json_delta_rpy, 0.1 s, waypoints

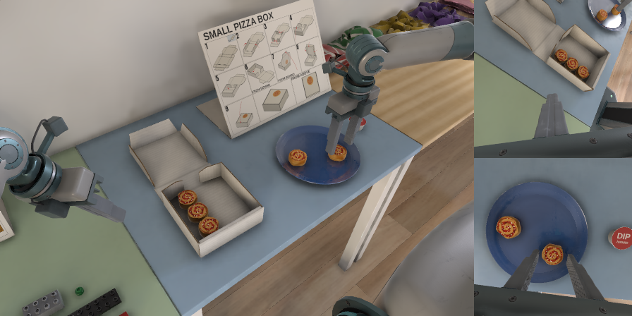R 495 -274 789, 0 0 -100, 3 -100 0, 59. L 527 305 863, 2 -47 -88, -68 -65 33, 0. Base. Camera 71 332 1421, 59 -39 -71, -54 -84 1

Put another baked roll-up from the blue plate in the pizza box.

{"right": {"position": {"x": -0.4, "y": 0.0, "z": -18.7}, "rotation": {"roll": 0.0, "pitch": 0.3, "yaw": -0.1}}, "left": {"position": {"x": -0.3, "y": 0.4, "z": 0.0}, "rotation": {"roll": -0.1, "pitch": -0.2, "yaw": 0.1}}, "base": {"forward": 0.1, "left": 0.1, "turn_left": 0.0}}
